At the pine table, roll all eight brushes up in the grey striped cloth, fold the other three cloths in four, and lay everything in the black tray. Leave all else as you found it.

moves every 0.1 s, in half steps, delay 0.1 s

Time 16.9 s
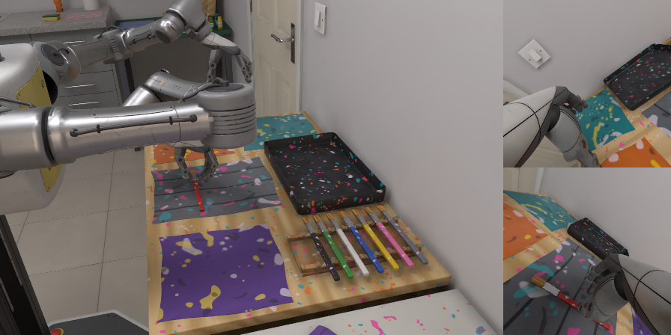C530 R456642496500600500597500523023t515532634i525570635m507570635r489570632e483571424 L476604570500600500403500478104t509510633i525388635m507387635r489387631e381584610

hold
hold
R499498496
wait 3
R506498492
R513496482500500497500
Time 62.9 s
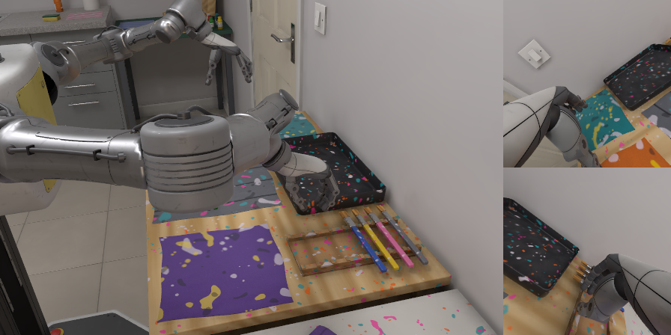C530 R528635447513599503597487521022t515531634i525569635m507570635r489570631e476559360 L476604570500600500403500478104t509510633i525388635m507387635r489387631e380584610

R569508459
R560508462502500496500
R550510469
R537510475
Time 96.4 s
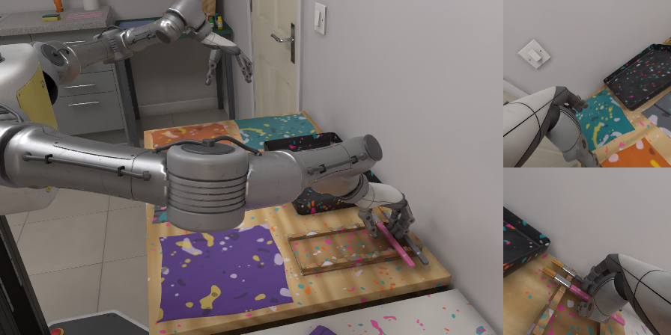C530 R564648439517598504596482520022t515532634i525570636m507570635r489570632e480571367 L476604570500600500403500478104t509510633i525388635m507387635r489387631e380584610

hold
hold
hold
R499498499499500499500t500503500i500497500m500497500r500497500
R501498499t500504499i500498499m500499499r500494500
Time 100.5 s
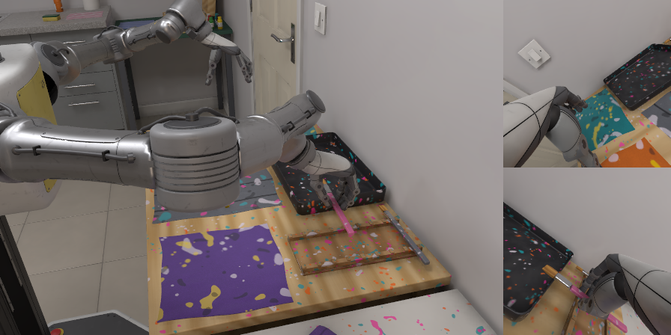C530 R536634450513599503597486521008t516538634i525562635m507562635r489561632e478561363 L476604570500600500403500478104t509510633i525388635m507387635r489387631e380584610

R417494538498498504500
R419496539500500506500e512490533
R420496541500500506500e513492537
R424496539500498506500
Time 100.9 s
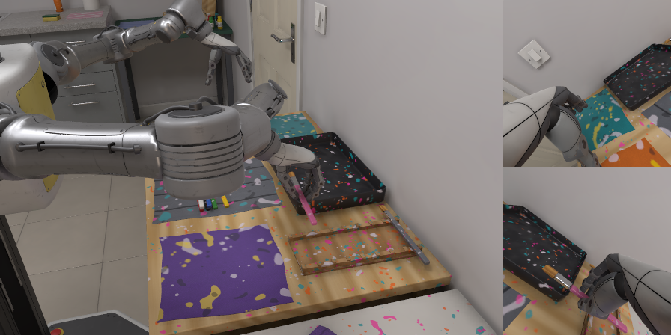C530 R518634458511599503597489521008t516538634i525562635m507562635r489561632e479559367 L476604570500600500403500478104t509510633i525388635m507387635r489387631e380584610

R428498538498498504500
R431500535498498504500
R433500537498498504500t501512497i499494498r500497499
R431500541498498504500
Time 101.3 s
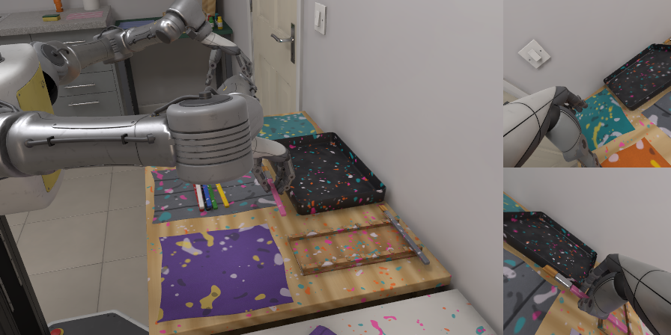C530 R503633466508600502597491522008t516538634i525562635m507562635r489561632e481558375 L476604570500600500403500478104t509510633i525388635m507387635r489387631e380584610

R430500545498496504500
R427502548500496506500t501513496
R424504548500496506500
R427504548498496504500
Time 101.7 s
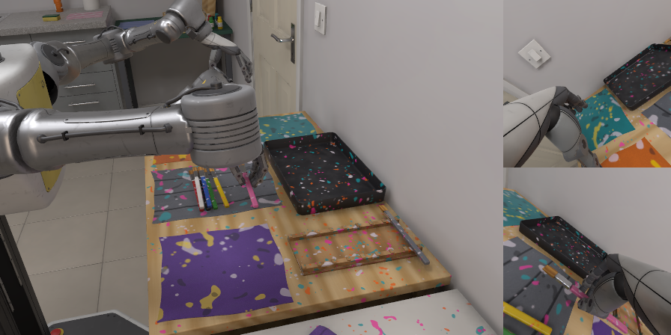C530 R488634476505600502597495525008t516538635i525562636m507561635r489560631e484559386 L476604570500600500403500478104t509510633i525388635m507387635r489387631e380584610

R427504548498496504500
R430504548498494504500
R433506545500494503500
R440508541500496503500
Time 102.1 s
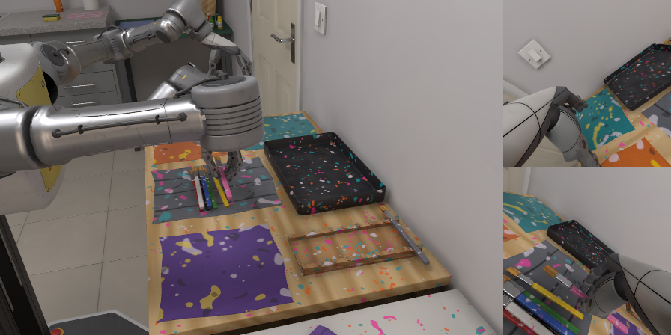C530 R473635486503600500596497528008t516538635i525562636m507561635r489560631e486561402 L476604570500600500403500478104t509510633i525388635m507387635r489387631e381584610

R445508538500496503500
R453506534500496503500
R461506529500496503500
R470508521
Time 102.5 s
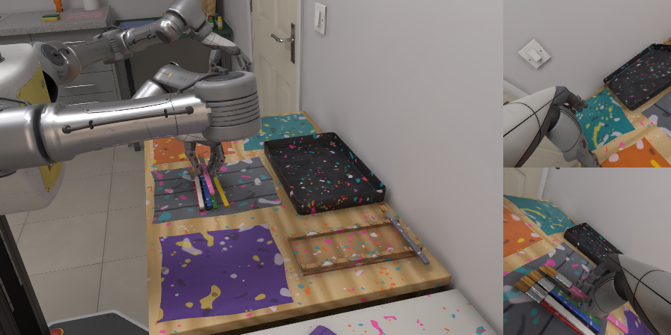C530 R462637494501600500595499531008t516538635i525562636m507561635r489560631e485564416 L476604570500600500403500478104t509510633i525388635m507387635r489387631e381584610

R478510515
R487514510
R494516506
R496520504
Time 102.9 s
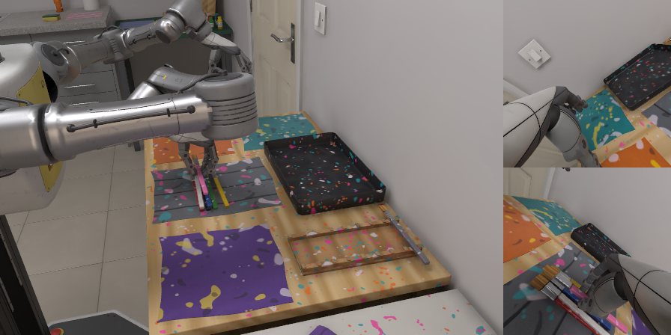C530 R458640497500600500595500531008t516538635i525562636m507561635r489560631e484566422 L476604570500600500403500478104t509510633i525388635m507387635r489387631e381584610

R496522501
R497520500
R497514500
hold
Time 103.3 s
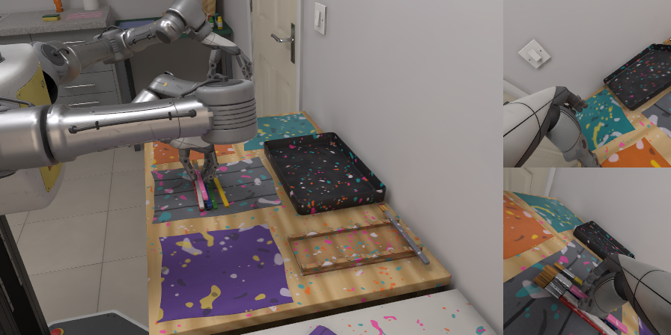C530 R458644498500600500595500531008t516538635i525562636m507561635r489560631e484569424 L476604570500600500403500478104t509510633i525388635m507387635r489387631e381584610

hold
hold
R508498500
R520496500500502500500
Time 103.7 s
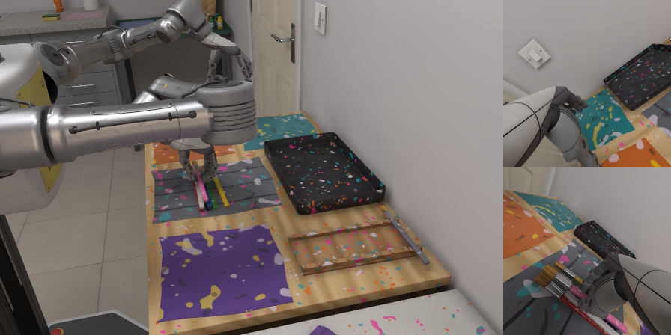C530 R458645499500600500595500531008t516538635i525562636m507561635r489560631e484570424 L476604570500600500403500478104t509510633i525388635m507387635r489387631e381584610

R535494502500504500500
R545494504500504500500
R548496504
R542496504500502500500
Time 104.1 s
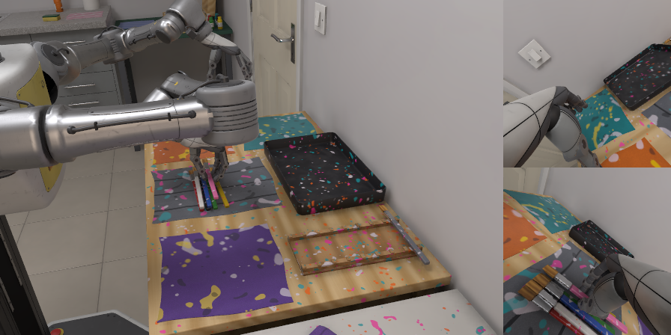C530 R466644500500600500596500529008t516538635i525562636m507561635r489560631e484569421 L476604570500600500403500478104t509510633i525388635m507387635r489387631e381584610

R537500504
R531504504
R527510502
R523512500
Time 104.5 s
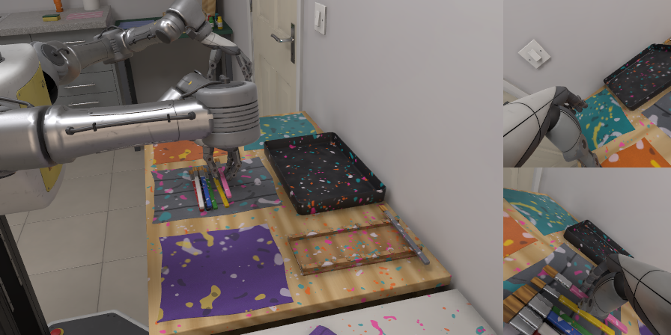C530 R473645501500600499596501529008t516538635i525562636m507561635r489560631e485568419 L476604570500600500403500478104t509510633i525388635m507387635r489387631e381584610

R517514500
R511514500
R503512500
R499512499
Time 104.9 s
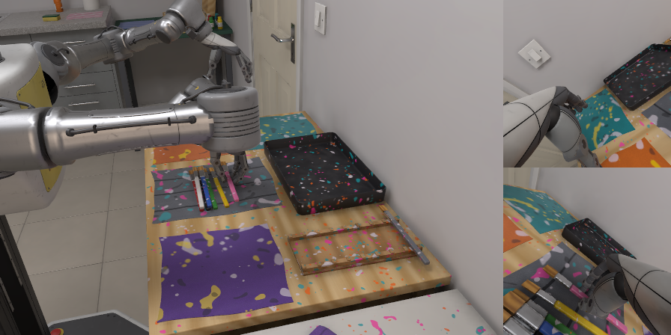C530 R477648501500600499596500529008t516538635i525562636m507561635r489560631e485570418 L476604570500600500403500478104t509510633i525388635m507387635r489387631e381584610

R496510498
R494508497
R493502496
R493500496
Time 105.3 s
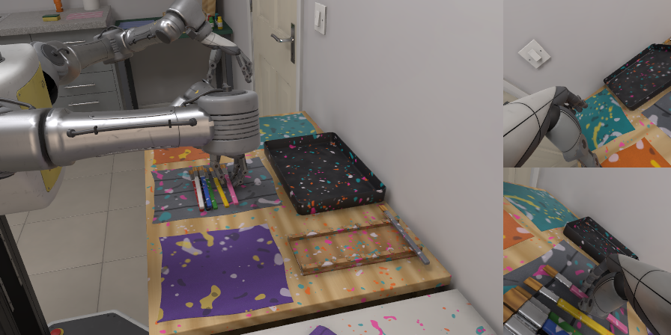C530 R476651501500600500596500529008t516538635i525562636m507561635r489560631e485572418 L476604570500600500403500478104t509510633i525388635m507387635r489387631e381584610

R490498496
R485498495
R485498495
R487498495
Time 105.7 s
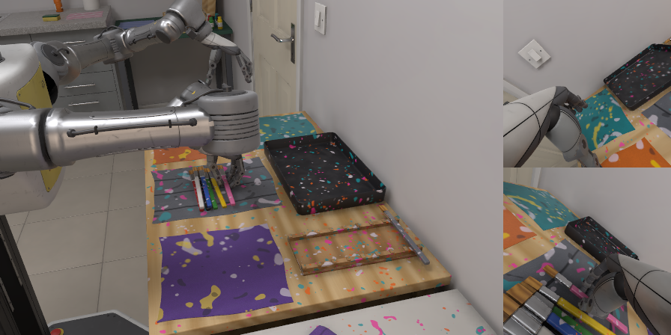C530 R474651501500600500596500529008t516538635i525562636m507561635r489560631e485572419 L476604570500600500403500478104t509510633i525388635m507387635r489387631e381584610

R490498496
R492498497
hold
hold
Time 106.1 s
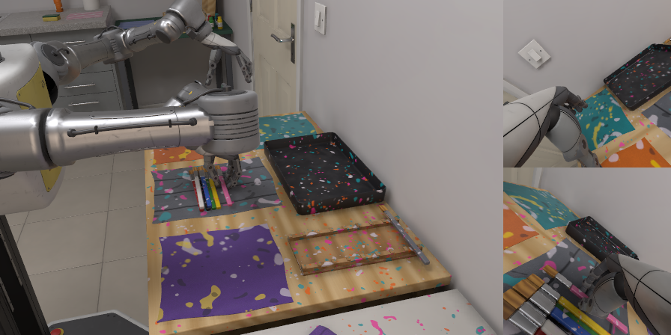C530 R473651501500600500596500529008t516538635i525562636m507561635r489560631e484572419 L476604570500600500403500478104t509510633i525388635m507387635r489387631e381584610

hold
R499494499e500508497
R501490499
R501486499
R500484500
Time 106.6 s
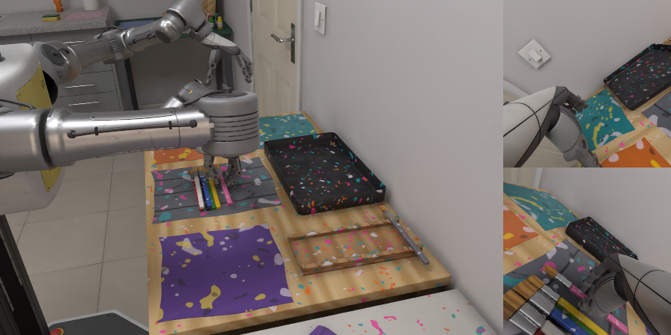C530 R473650501500600500596500529008t516538635i525562636m507561635r489560631e485573419 L476604570500600500403500478104t509510633i525388635m507387635r489387631e381584610

R494480500
R489478500
R483482497
R480486497
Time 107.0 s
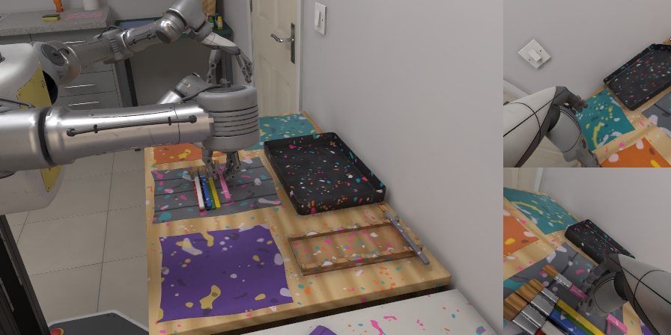C530 R471646501500600500596500529008t516538635i525562636m507561635r489560631e485570419 L476604570500600500403500478104t509510633i525388635m507387635r489387631e381584610

R477492497
R477498497
R478504494
R479504495
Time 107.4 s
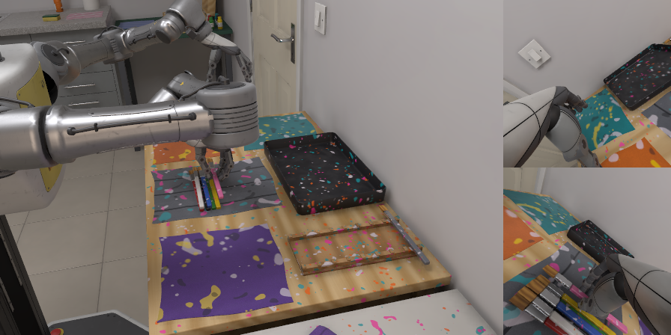C530 R467645501500600500596500529008t516538635i525562636m507561635r489560631e484569421 L476604570500600500403500478104t509510633i525388635m507387635r489387631e381584610

R482504495
R486502497
hold
R497500497
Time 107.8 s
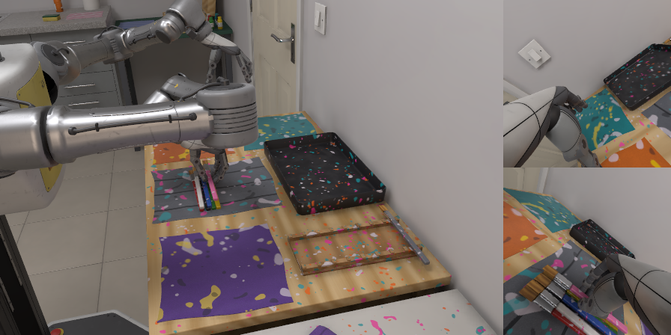C530 R464646500500600500596500529008t516538635i525562636m507561635r489560631e484570422 L476604570500600500403500478104t509510633i525388635m507387635r489387631e381584610

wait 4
R500500497
R502500496
R502500496501500499500
hold
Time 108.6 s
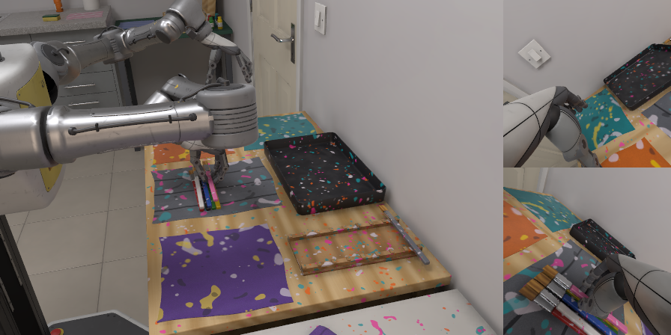C530 R464646500500600500596500529008t516538635i525562636m507561635r489560631e484571422 L476604570500600500403500478104t509510633i525388635m507387635r489387631e381584610

R499498499
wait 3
Rt501506498i499497499m500499499r500498499
Rt500499500i500499500m500499500r500499500
Ri500501500m500501500r500501500
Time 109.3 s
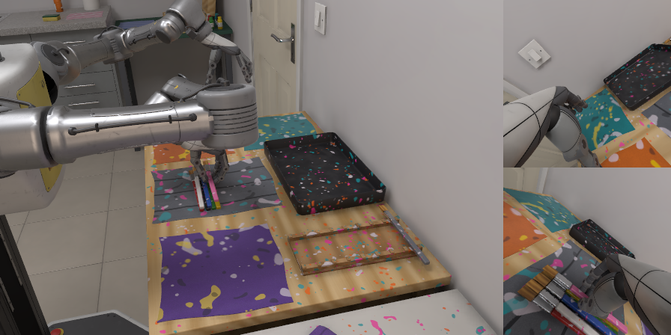C530 R465646500500600500596500529009t516537635i525562636m507562635r489560631e484571422 L476604570500600500403500478104t509510633i525388635m507387635r489387631e381584610

hold
Rt500500499i500502500m500502500r500502500
Rt500499500m500502500r500502500
Rt500498500i500503500m500503500r500503500
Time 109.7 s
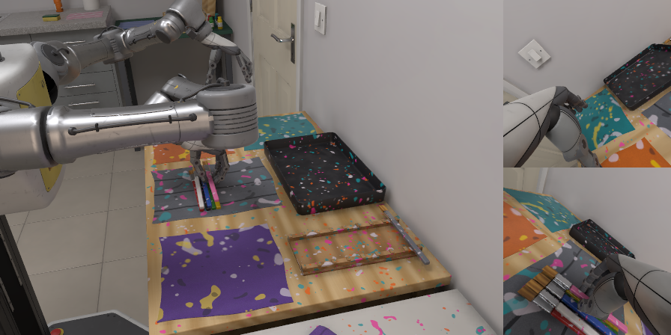C530 R465646500500600500596500529011t516536635i525563636m507563635r489562632e484571422 L476604570500600500403500478104t509510633i525388635m507387635r489387631e381584610

Rt499495500i500506500m500506500r500508500
hold
Rt500498500
hold
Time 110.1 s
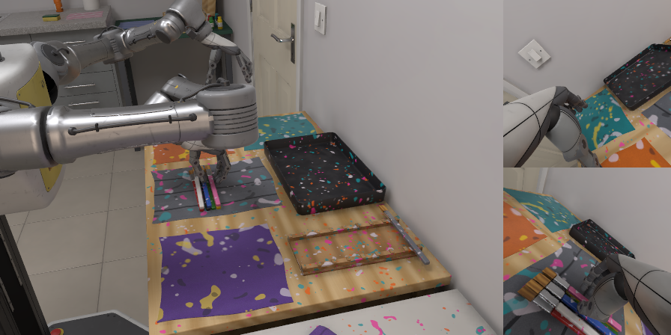C530 R465646500500600500596500529021t515532635i525569636m507568635r489569631e484571422 L476604570500600500403500478104t509510633i525388635m507387635r489387631e381584610

hold
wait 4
R500492497
R502484496
R502476493
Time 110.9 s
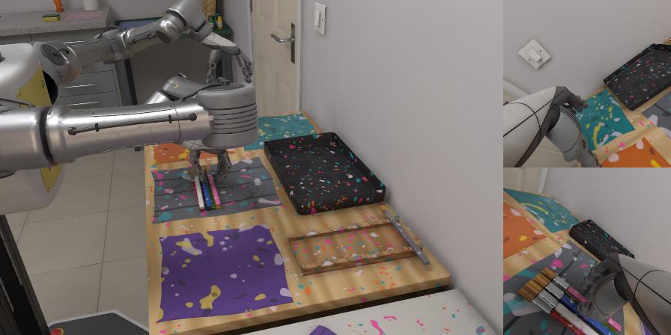C530 R465645500500600500596500529022t515532635i525570636m507569635r489570632e484570422 L476604570500600500403500478104t509510633i525388635m507387635r489387631e381584610

R502470493
R503470492
R504474490
R510480487
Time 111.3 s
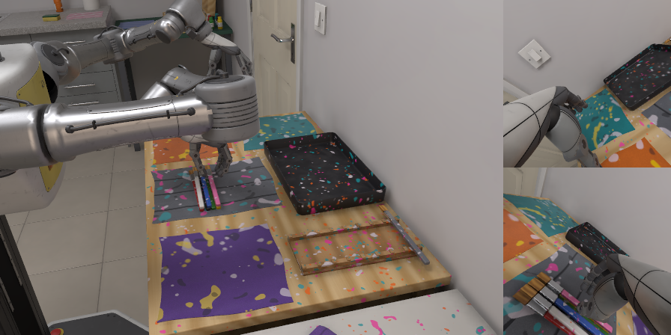C530 R466639498500600500596500529022t515532635i525570636m507569635r489570632e484566419 L476604570500600500403500478104t509510633i525388635m507387635r489387631e381584610

R517486483
R525488476500502500500
R532488472501502499500
R540490467500502497500
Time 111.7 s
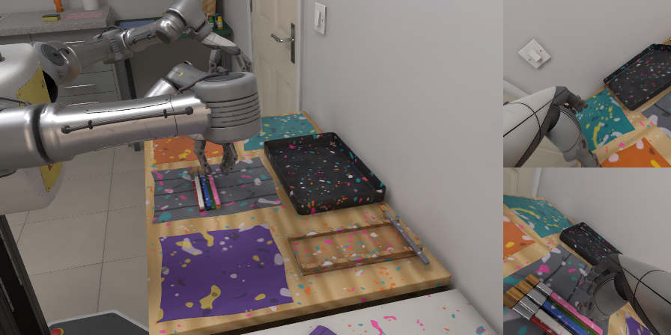C530 R470637495500600500596500528022t515532635i525570636m507569635r489570632e485564415 L476604570500600500403500478104t509510633i525388635m507387635r489387631e381584610

R546490464500504497500
R552490459500504497500
R558490456502504496500
R563492453
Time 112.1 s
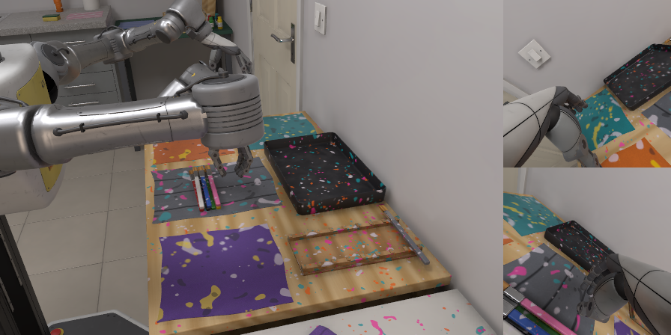C530 R481635488502600501597498526022t515532635i525570636m507569635r489570632e486561404 L476604570500600500403500478104t509510633i525388635m507387635r489387631e381584610

R566492453502502496500
R566492453502504496500
R566494453502504496500
R568494452502504496500
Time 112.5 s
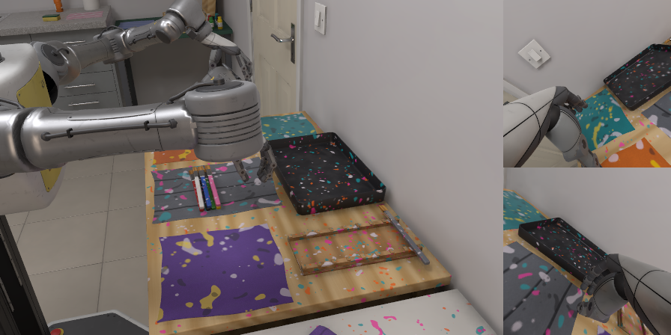C530 R495634478505600501597495524022t515532635i525570636m507569635r489570632e485559391 L476604570500600500403500478104t509510633i525388635m507387635r489387631e380584610

R566496453502502496500
R563496456502502496500
R563498459502502496500
R563498462502502496500
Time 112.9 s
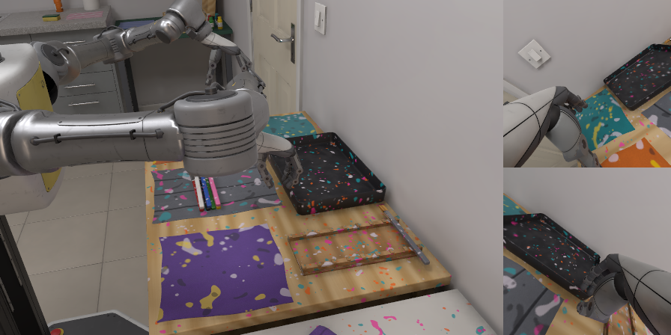C530 R510633470507600502597492522022t515532635i525570636m507569635r489570632e483559380 L476604570500600500403500478104t509510633i525388635m507387635r489387631e380584610

R565500460502502496500
R570500458500500494500
R576500458502500493500
R580502456
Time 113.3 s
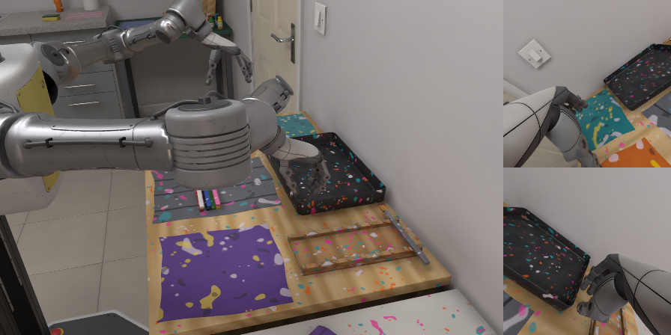C530 R527634461511599502597489521022t515532635i525570636m507569635r489570632e481560371 L476604570500600500403500478104t509510633i525388635m507387635r489387631e380584610

R580504456503502494500
R582504458502502493500
R582504458502500493500
R579504458502500493500
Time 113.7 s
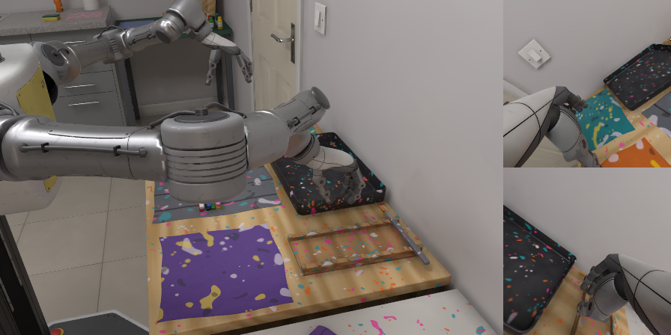C530 R543635453514599503597486520022t515532635i525570636m507569635r489570632e480561369 L476604570500600500403500478104t509510633i525388635m507387635r489387631e380584610

R576506461502502493500
R570506466502502493500
R564508469502500493500
R556508472
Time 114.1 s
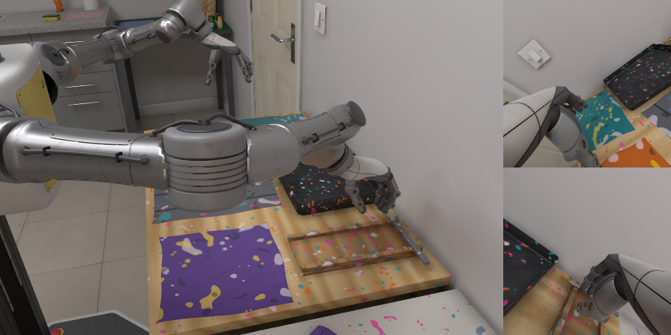C530 R559637446517598504596482520022t515532635i525570636m507569635r489570632e480564368 L476604570500600500403500478104t509510633i525388635m507387635r489387631e380584610

R546508476502500496500
R533508482
R523510486
R514516489
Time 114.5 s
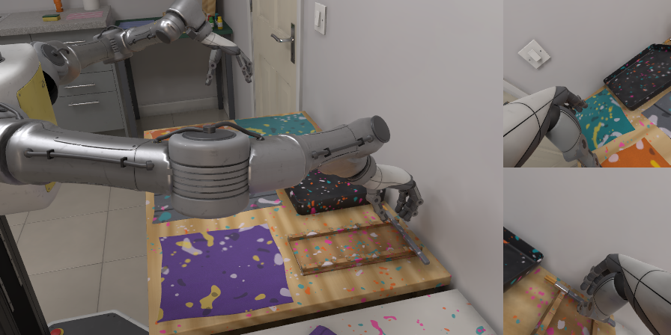C530 R569639441519598504596480520022t515532635i525570636m507569635r489570632e481567369 L476604570500600500403500478104t509510633i525388635m507387635r489387631e380584610

R506520492
R502520496
R500518497
hold
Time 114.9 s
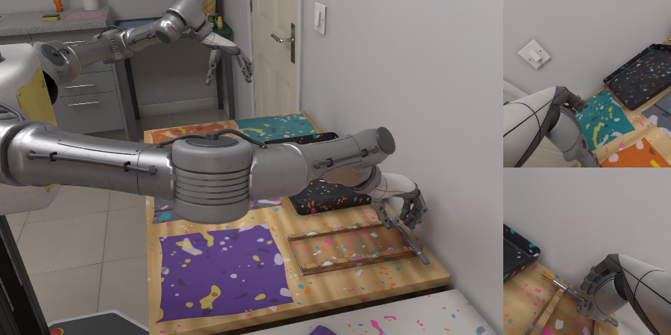C530 R570643440520598504596480520022t515532635i525570636m507569635r489570632e481570370 L476604570500600500403500478104t509510633i525388635m507387635r489387631e380584610

hold
hold
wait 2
R499502499
R499506499
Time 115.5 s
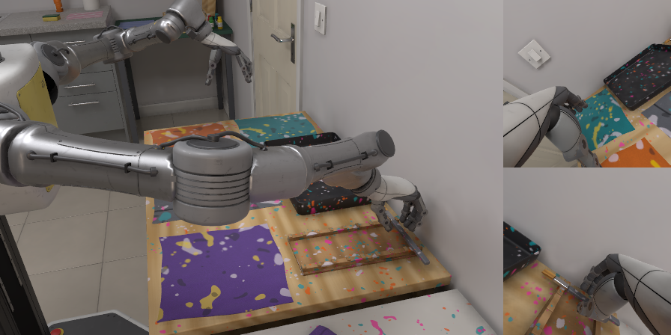C530 R571644440520598504596480520022t515532635i525570636m507569635r489570632e481571370 L476604570500600500403500478104t509510633i525388635m507387635r489387631e380584610

R497510500501500499500
R497510500
R499510501
R500508500
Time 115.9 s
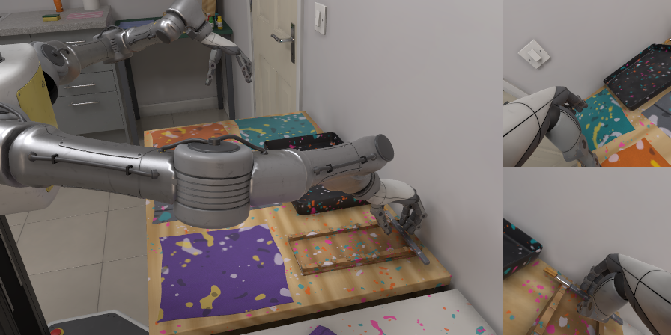C530 R571646440520598505596479520022t515532635i525570636m507569635r489570632e481572371 L476604570500600500403500478104t509510633i525388635m507387635r489387631e380584610

R499510499m499501500
R497514500499500499500
R499498499500500500500
Rm500502502
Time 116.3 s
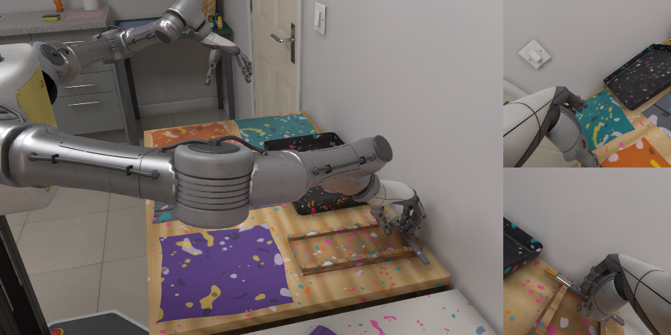C530 R571647441522598505596478520022t515532635i525570636m506569634r489570632e481573371 L476603570500600500403500478104t509510633i525388635m507387635r489387631e380584610

hold
R496498498
Rm500499500
hold
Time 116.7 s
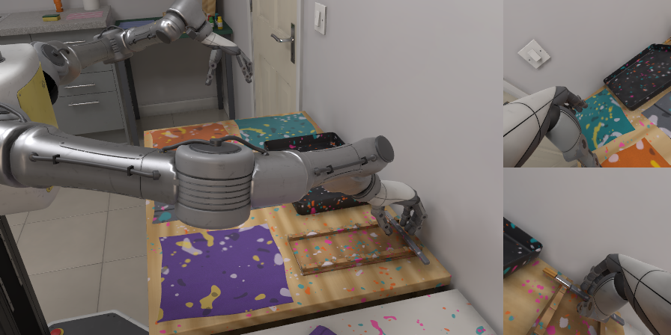C530 R571647440521598505596479520023t515532635i525570636m506571636r489570632e481573371 L476604570500600500403500478104t509510633i525388635m507387635r489387631e380584610

Rt501503500i500497500m500498500r500498500
Rt500504499i499497499m500499499r500497500
R501500499t501508498i499495499m500497499r500494500
R503498500497502500500t501508498i499495499m500497499
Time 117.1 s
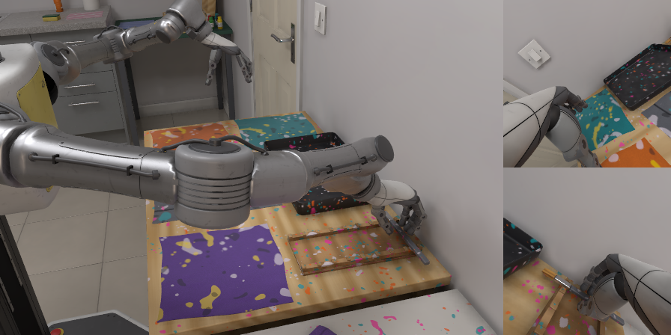C530 R571647440521598505596479520017t516535634i525567635m506569635r489568632e481573371 L476604570500600500403500478104t509510633i525388635m507387635r489387631e380584610

R503498500t500507498i500496499
R500498500500500500500t500506499i500497499
Rt500503499m500499500r500498500
Rt499501500i500499500
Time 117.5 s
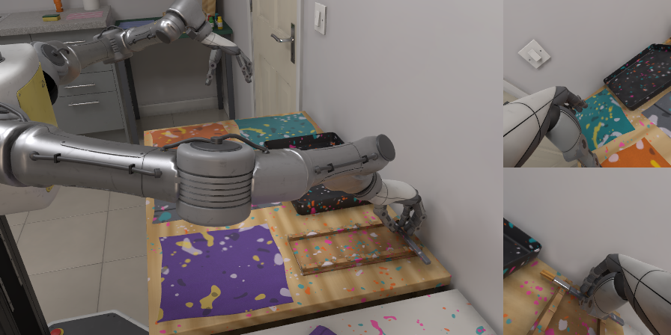C530 R572647440520598504596479519007t517542633i524564634m506566634r489564632e481573372 L476604570500600500403500478104t509510633i525388635m507387635r489387631e380584610

Rt499501500r500498500
Rt499501500
Rt499502500i500498500m500499500
Rt500502499r500498499
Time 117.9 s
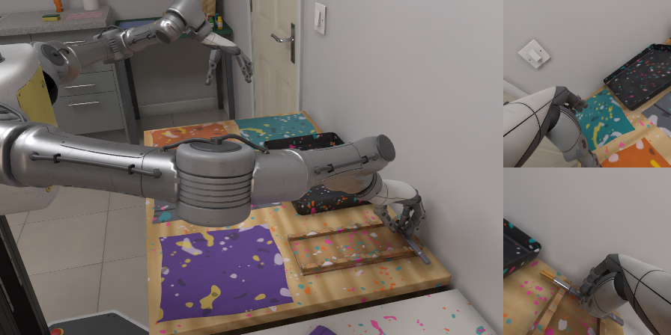C530 R572647440520598504596479519007t517541633i525563635m506565635r489562632e481573372 L476604570500600500403500478104t509510633i525388635m507387635r489387631e380584610

Rt500503499m500499500
Rt500503499m500498500
Rt500502500
Rt500502500
